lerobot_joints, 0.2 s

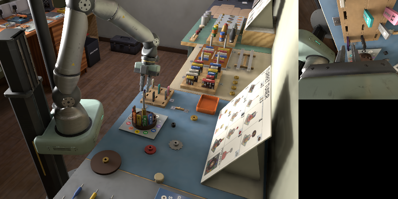R joints -25 12 9 120 -16 67 -28, 355 146 67, -13 -35 -93, 94 -33 0, 18. Torso joints 371. Base. Camera 433 -862 703, -5 82 -57, 100 5 -1
{"j1.pos": -24.7, "j2.pos": 12.1, "j3.pos": 9.4, "j4.pos": 119.6, "j5.pos": -16.0, "j6.pos": 67.5, "j7.pos": -27.6, "grip.pos": 16, "t1.pos": 370.6, "forward.pos": 0.0, "left.pos": 0.0, "turn_left.pos": 0.0}

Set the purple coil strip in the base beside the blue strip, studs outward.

{"j1.pos": -24.6, "j2.pos": 12.0, "j3.pos": 9.4, "j4.pos": 119.6, "j5.pos": -16.0, "j6.pos": 67.4, "j7.pos": -27.6, "grip.pos": 16, "t1.pos": 370.5, "forward.pos": 0.1, "left.pos": 0.0, "turn_left.pos": 0.0}
